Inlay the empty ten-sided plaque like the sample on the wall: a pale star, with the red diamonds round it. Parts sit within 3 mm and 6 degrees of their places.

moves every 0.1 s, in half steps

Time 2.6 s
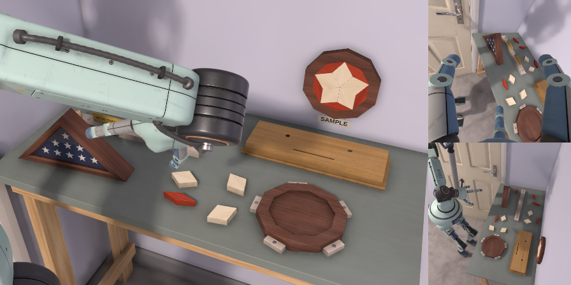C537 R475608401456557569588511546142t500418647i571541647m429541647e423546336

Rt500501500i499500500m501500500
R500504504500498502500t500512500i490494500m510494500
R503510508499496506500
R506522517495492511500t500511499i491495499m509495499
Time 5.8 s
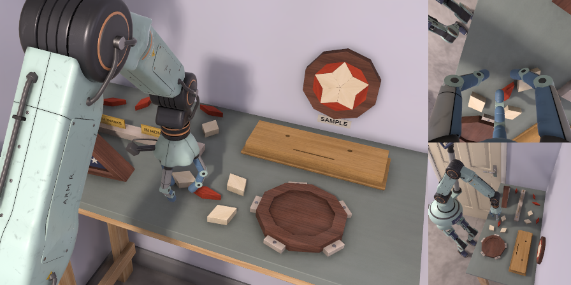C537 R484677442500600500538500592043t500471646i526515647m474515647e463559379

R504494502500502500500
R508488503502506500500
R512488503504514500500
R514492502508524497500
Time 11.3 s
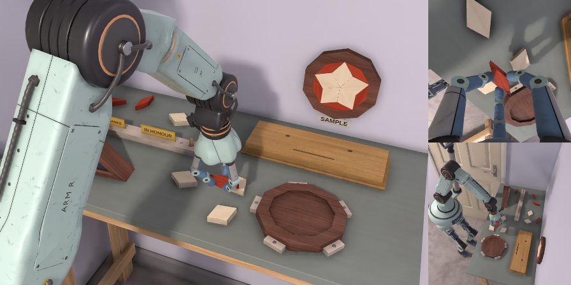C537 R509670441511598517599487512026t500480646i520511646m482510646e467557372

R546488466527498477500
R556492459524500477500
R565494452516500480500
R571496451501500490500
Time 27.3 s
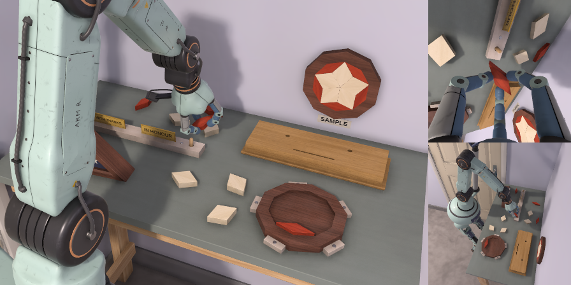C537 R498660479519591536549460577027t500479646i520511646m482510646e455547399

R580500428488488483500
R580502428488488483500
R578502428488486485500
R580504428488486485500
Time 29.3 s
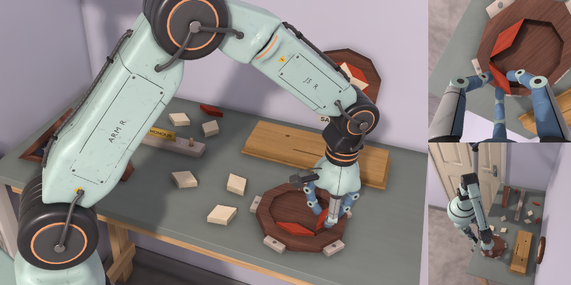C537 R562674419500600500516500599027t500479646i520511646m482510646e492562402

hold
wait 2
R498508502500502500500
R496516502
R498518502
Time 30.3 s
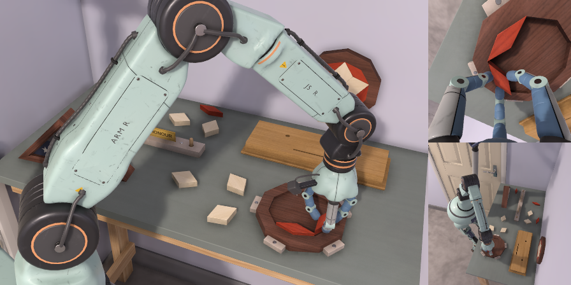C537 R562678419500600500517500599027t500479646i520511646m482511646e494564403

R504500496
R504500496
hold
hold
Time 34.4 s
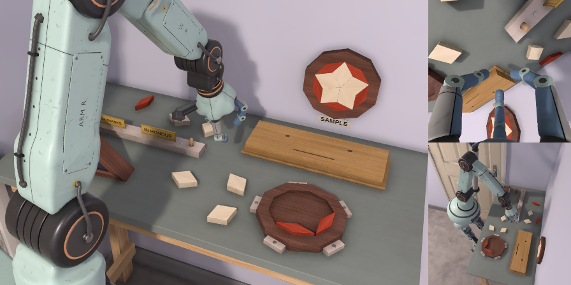C537 R508662481523591534509463592044t500471647i526515647m474515646e459549402

R427502583505496509500
R427502583505496509500
R427504585505494507500
R427504583505494507500
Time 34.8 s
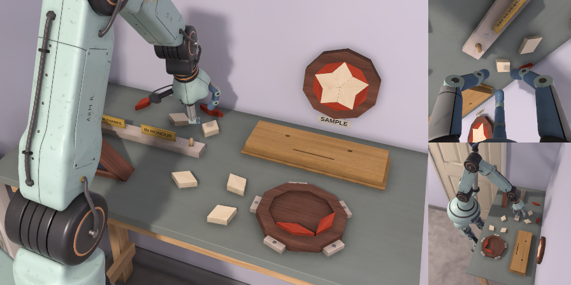C537 R492662499517591538508460591044t500471647i526515647m474515646e459551410

R427506583505496509500
R429508581505496507500
R429508581501496508500
R431510581491496509500
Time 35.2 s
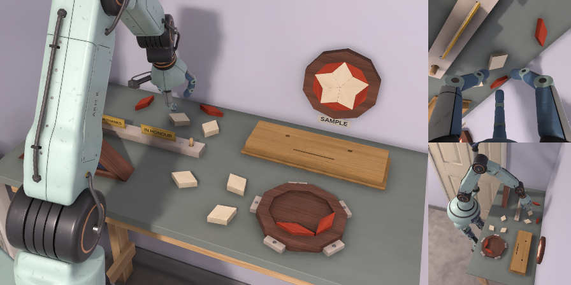C537 R476663517510592539508460591044t500471647i526515647m474515646e458556421

R435512580481496510500
R440512573473498511500
R447512565469498512500
R449516562465498510500
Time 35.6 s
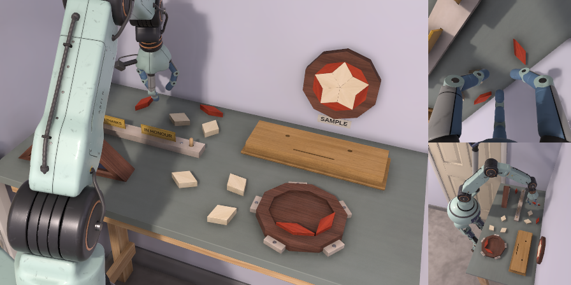C537 R463666532503598518509481598044t500471647i526515647m474515646e456567439

R451524560466498506500
R452534556474500503500
R459540547482500502500
R475536529
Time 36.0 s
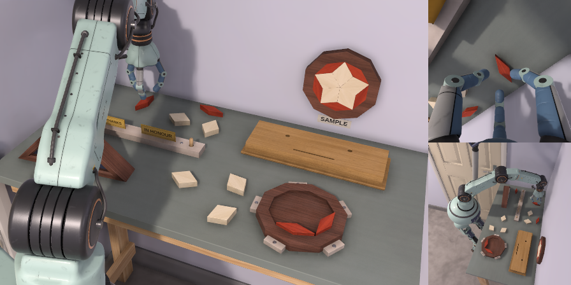C537 R453674543500600500509500600044t500471647i526515647m474515646e451588458

R491530513
R500516502
R502506500500500500500
hold
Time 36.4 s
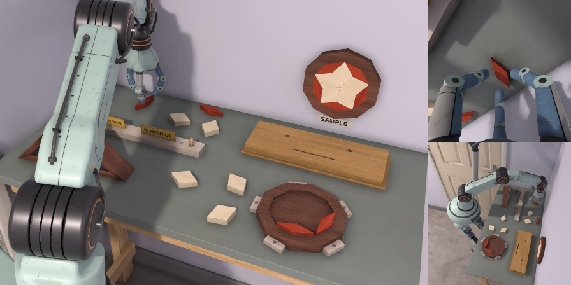C537 R453677544500600500509500600044t500471647i526515647m474515646e451591460

hold
hold
R500504500
R500510500
R500520500
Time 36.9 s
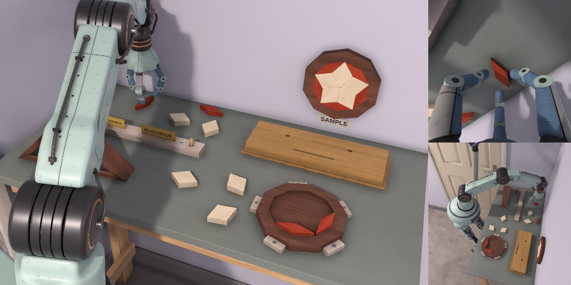C537 R453678544500600500509500600044t500471647i526515647m474515646e451592460

R502526500
R502522500
R500514500
hold
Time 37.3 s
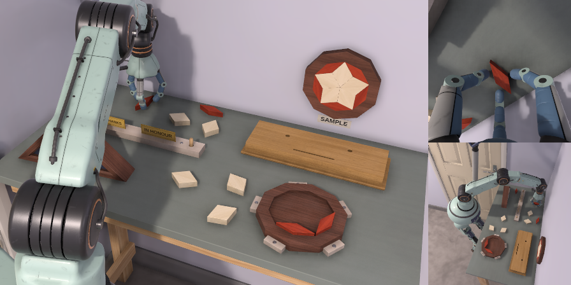C537 R453682544500600500509500600044t500471647i526515647m474515646e451593461

R500502500
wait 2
Rt500506500i496497500m504498500
hold
Rt500506500i496497500m504498500
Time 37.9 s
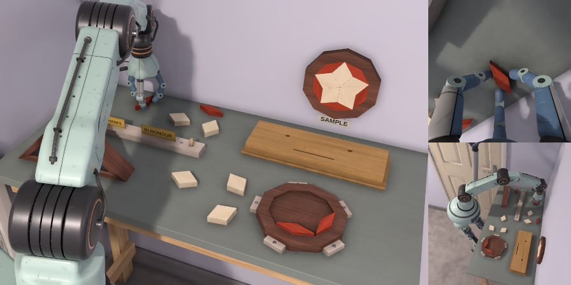C537 R453682544500600500509500600037t500475647i524513647m477514646e451593461

Rt500504500i495498500m504497500
Ri496498500m504497500
Rt500504499i496498499m504498499
Rt500507497i493496497m507496497
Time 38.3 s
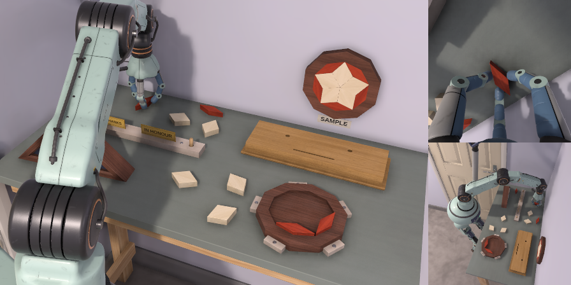C537 R453682544500600500509500600029t500478647i520512647m480511647e451593461

Rm506497497
Ri492495497m506497498
Rt500504499
Rm506499498
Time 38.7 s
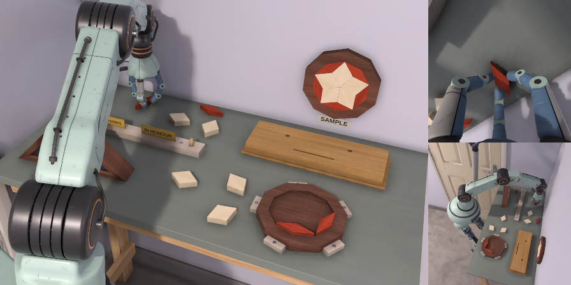C537 R453682544500600500509500600026t500481646i520512647m482509646e451593461

hold
Ri493495497m505500499
R500494500
R500480498m505500498
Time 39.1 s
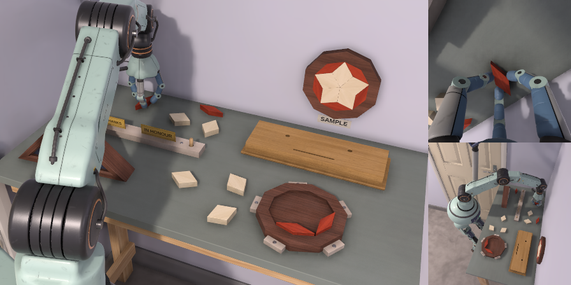C537 R453682544500600500509500600026t500481646i520512647m482510646e451593461

R505462491504500500500m506500498
R516446478508498499500
R528440461516496498500
R538448447526496497500
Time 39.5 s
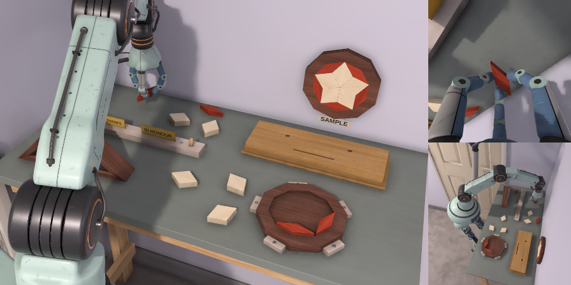C537 R456672539501600507508493599026t500481646i520512647m482510646e452581453

R543458439534496496500
R543470437536494494500
R546478432533494490500
R552482426529492487500
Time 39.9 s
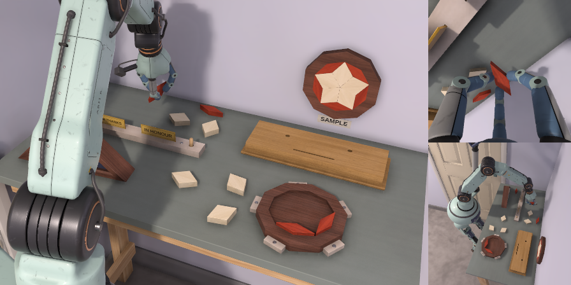C537 R466664526505594533503467594026t500481646i520512647m482510646e456561431

R557484419518490486500
R561488414506488485500
R564490412498488486500
R566492412494488487500
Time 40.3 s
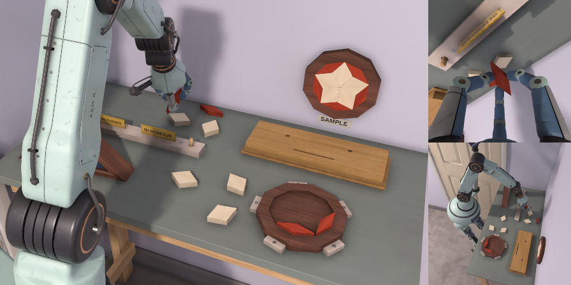C537 R479661508511590542490459591026t500481646i520512647m482510646e458552414

R566496412490488487500
R566498412490488485500
R566498412490488485500
R566500412490488485500i492495496m505501498
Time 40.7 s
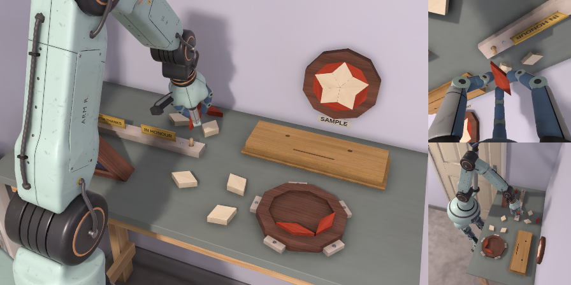C537 R494661488517591538477466591026t500481646i520512647m482510646e457548403

R566502412490488487500
R566502412488488487500
R566502412488488485500
R568504412486488485500
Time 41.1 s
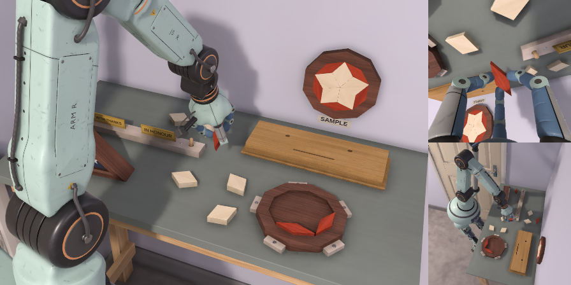C537 R508661469523591534466475591026t500481646i520512646m482511645e455547395

R566506414483488490500
R567510416479488496500
R563510420474490505500
R558512429470492516500
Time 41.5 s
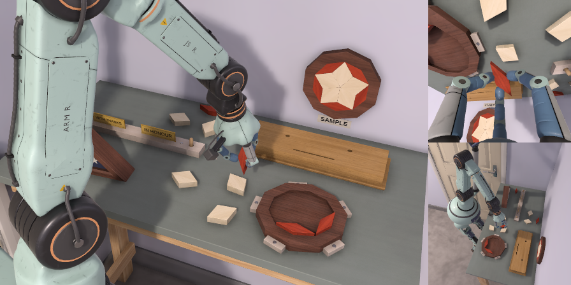C537 R522663450522595523457489589026t500481646i520512646m482511645e456547395

R555514435470494522500
R555518437473494525500
R551526440476496523500
R546538444484498516500
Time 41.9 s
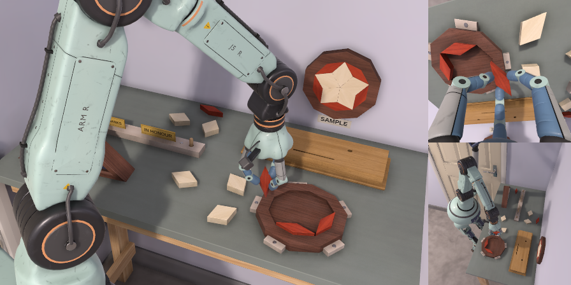C537 R533667435505600504454498589026t500481646i520512646m482511645e469551401

R533540458491498509500
R516534478496498504500
R503522494
R500512500i491496496m505500499
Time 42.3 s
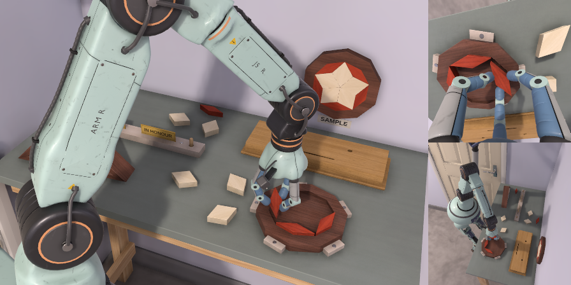C537 R537674429499600500452500588026t500481646i520512646m482511645e477555403

hold
hold
hold
hold
R502502500
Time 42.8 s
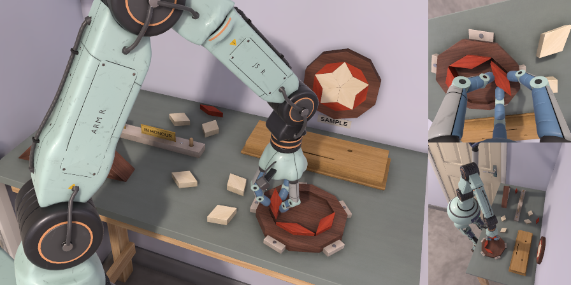C537 R537674429500600500453500588026t500482646i520512646m482511646e478555403

R504506500500502500500
R504508502500504500500
R502510502
R502512500
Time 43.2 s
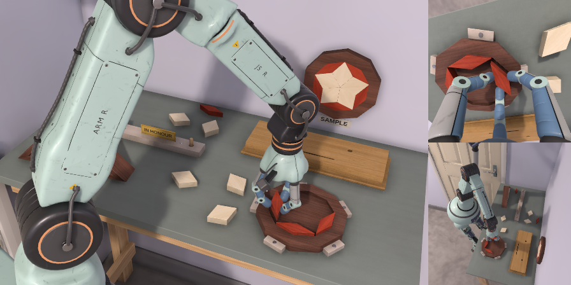C537 R538676429500600500454500589026t500482646i520512646m482511646e479555404

R500512500
R500508500
R500504500
R496502498
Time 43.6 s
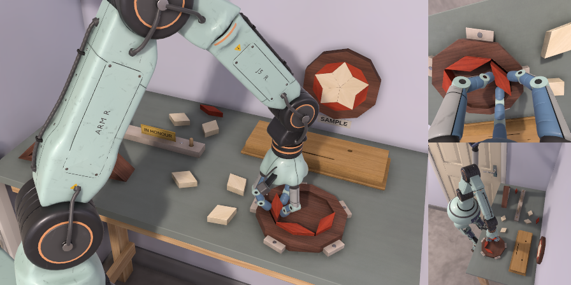C537 R538678429500600500454500589026t500482646i520512646m482511646e480556405

R494500499
R496500500
R498500500
hold
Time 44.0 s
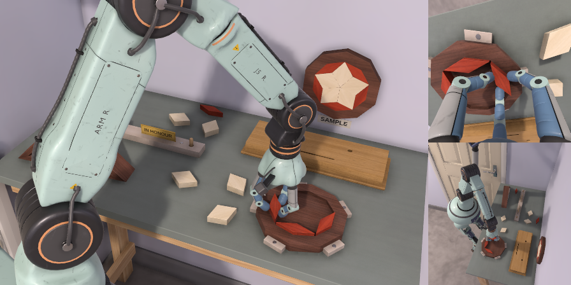C537 R537678429500600500454500589026t500482646i520512646m482511646e479556404

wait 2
Rt500501499i496497498m503500499
Rt500501500i499500500m501500500
Rt500498500i502501500m498501500
Rt500496500i503502500m496502500
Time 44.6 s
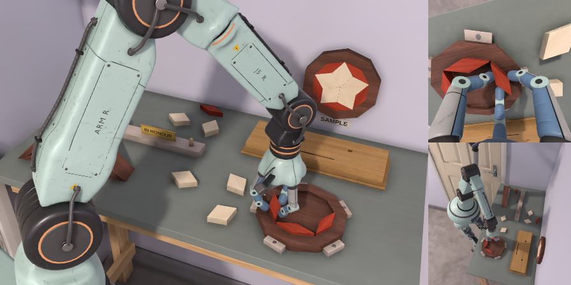C537 R537678429500600500454500589028t500481646i521513647m481511646e479556404

Rt500492500i504502500m494503500
Rt500492500i504502500
Rt500495500i501500500m498501500
hold
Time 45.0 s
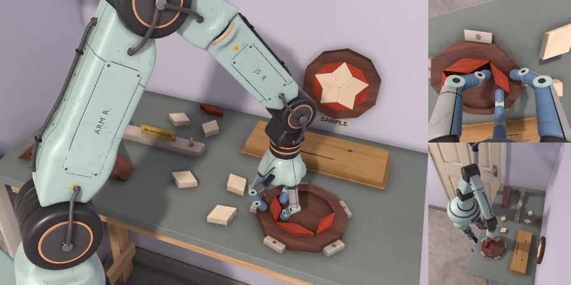C537 R537678429500600500454500589040t500473646i525515647m476514646e479556404

R496500500
R492500503
R491500505
Rm500500501
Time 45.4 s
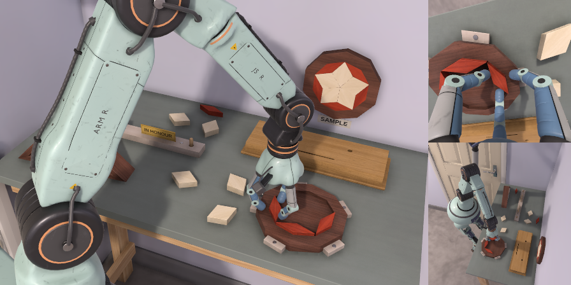C537 R536678430500600500454500589039t500472646i524514647m476514646e479555404

hold
hold
Rt500500501
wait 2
Rm500500499
hold
R500494500t500498499i502500500m498502499
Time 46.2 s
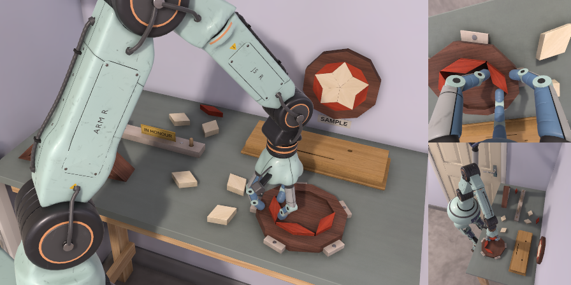C537 R536678430500600500454500589040t500472647i524514647m476514646e479555404

R500480500m498501500
R495466513500502498500
R486456536502502496500
R478456557507502491500
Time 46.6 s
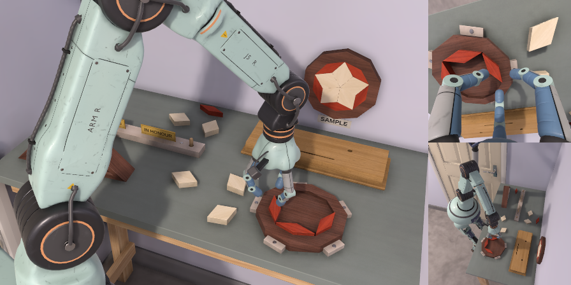C537 R534670435503600501455500589044t500470646i526514647m474515646e474553403

R470464572514504482500
R465476577522504477500
R464484573527504475500
R462488573529508476500
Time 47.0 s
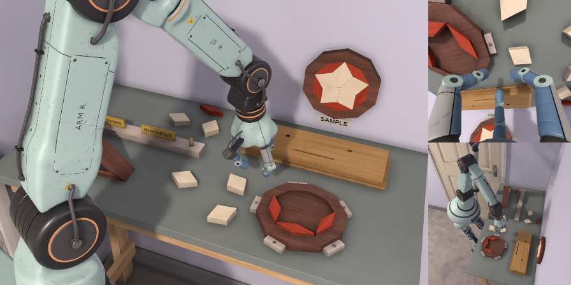C537 R527665452520596517458493590044t500470646i526514647m474515646e464549401

R457488578528510483500
R449490584525510493500
R442492591521512504500
R438494590517514510500
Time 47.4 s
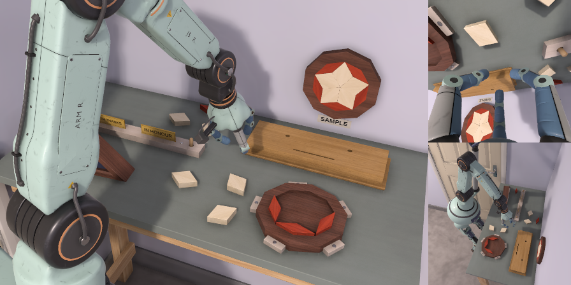C537 R516663471526592531466479592044t500470646i526514647m474515646e459548400

R432494588514514515500
R427494583512514517500
R421498580512514517500
R416500574510514517500
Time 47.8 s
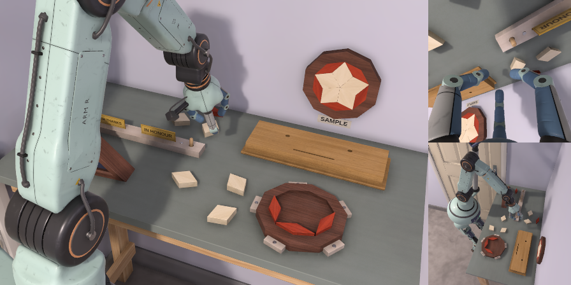C537 R499662489520591536479468592044t500470646i526514647m474515646e459549405

R411500567508514517500
R406500559508514517500
R401500552508514517500
R399502546506514519500
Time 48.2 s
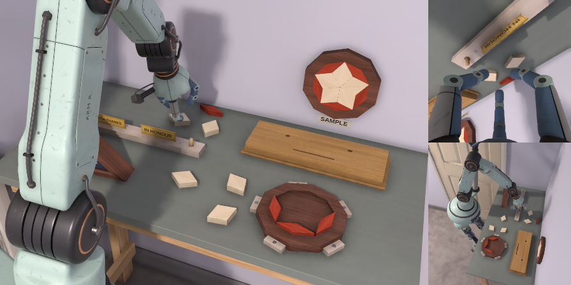C537 R478661502513591540494461592044t500470646i526514647m474515646e457551410

R396504538506514519500
R395504530504514520500
R390506523502514520500
R391508515502512518500
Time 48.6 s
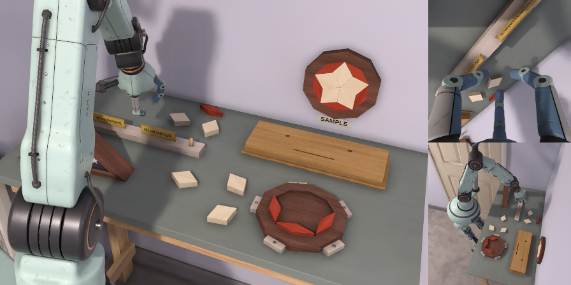C537 R455662508505591541510458590044t500470646i526514647m474515646e453552414

R389508511502514518500
R390508505494514519500
R393512500484512518500
R403514497475510513500
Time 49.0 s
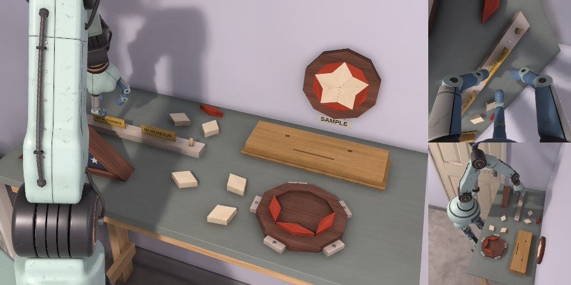C537 R431664509498594535524467591044t500470646i526514647m474515646e448553419

R415512496466508506500
R421514493464504502500
R418518491464504500500
R422526491468504498500
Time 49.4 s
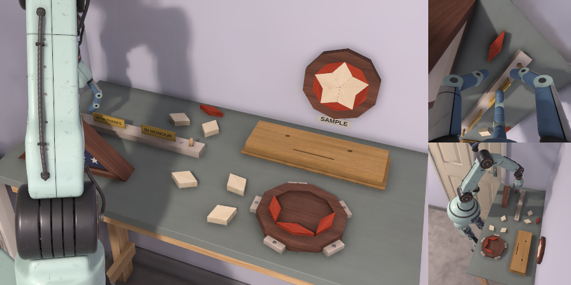C537 R413668506498600509528492596044t500470646i526514647m474515646e440559430

R428536488477502497500
R447540490486502498500
R473534495
R492524499
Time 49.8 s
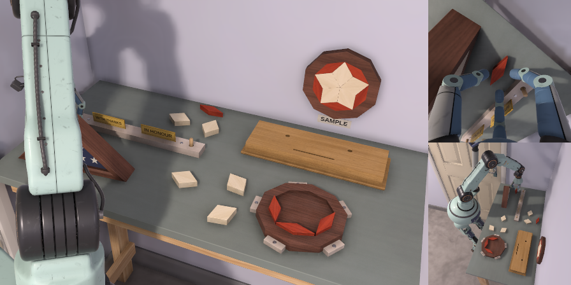C537 R404676505500600500529500596044t500470646i526514647m474515646e433566438

hold
R502502500
hold
hold
hold
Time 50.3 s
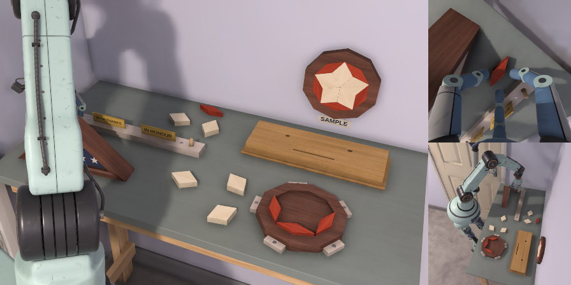C537 R404676505500600500529500596044t500470646i526514647m474515646e433566439

R500506500
R500512500
R500520498
R500524498
